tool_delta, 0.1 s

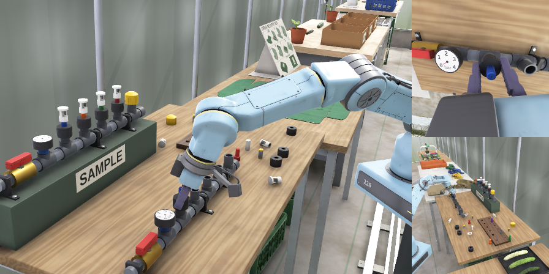R -29 487 838, -33 94 3, 11 1 99, 32. Base. Camera 571, 2 37 93, 100 -5 0

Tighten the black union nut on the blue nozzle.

R504500502490500528492 B500500500
